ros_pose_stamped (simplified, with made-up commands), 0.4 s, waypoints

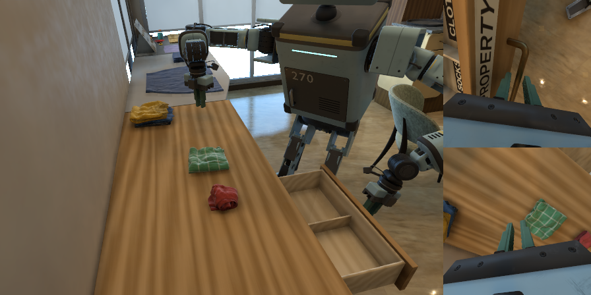R 427 -329 991, 0 0 -100, -8 100 0, 15. L 319 340 704, 35 -22 -91, -73 54 -41, 26. Base. Camera 1142 413 1445, -62 -56 -55, -65 76 -4
right_pose: {position: {x: 0.4271, y: -0.3287, z: 0.9907}, orientation: {x: 0.042, y: -0.999, z: -0.001, w: 0.002}}
right_gripper: {position: 0.0149}
left_pose: {position: {x: 0.3191, y: 0.3400, z: 0.7037}, orientation: {x: -0.443, y: 0.871, z: -0.183, w: 0.106}}
left_gripper: {position: 0.0256}
base: {forward: 0.0000, left: 0.0000, turn_left: 0.000}

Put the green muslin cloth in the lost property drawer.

left_pose: {position: {x: 0.2952, y: 0.3487, z: 0.7452}, orientation: {x: -0.452, y: 0.874, z: -0.162, w: 0.081}}
